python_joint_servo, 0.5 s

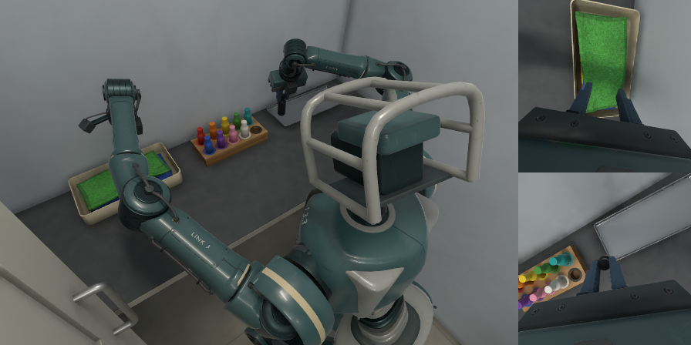R joints 112 56 -92 100 -96 97 -110, 510 -322 138, 33 -18 -93, -48 -88 0, 18. L joints 114 14 -106 44 -80 91 96, 647 189 154, 23 14 -96, 91 -39 16, 44. Torso joints 246. Base. Camera -73 391 781, 47 -47 -75, -72 -69 -2
right.servo_j([1.958, 0.984, -1.600, 1.744, -1.679, 1.701, -1.918])
right.gripper.move(0.018)
left.servo_j([1.983, 0.245, -1.858, 0.773, -1.404, 1.595, 1.667])
left.gripper.move(0.044)
torso.move(0.246)
base.move(0.000, 0.000, 0.000)

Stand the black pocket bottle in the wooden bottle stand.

right.servo_j([1.934, 0.792, -1.590, 1.688, -1.663, 1.673, -1.850])
right.gripper.move(0.012)
left.servo_j([1.983, 0.246, -1.858, 0.776, -1.404, 1.593, 1.669])
torso.move(0.247)
